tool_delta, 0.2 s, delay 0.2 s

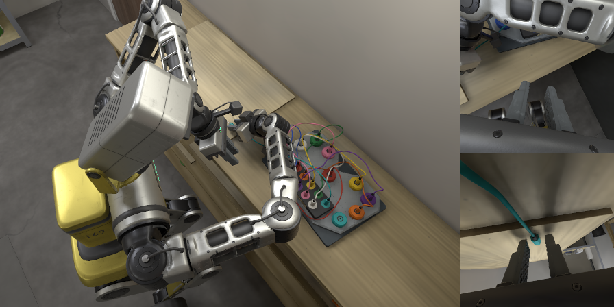R 3 900 651, -56 65 51, -67 -1 -74, 24. L -1 744 439, 49 86 -10, -1 -11 -99, 24. Base. Camera 928, -1 86 51, 100 1 0

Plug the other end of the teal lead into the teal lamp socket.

R502500502500500500499 L500500500 B500500500
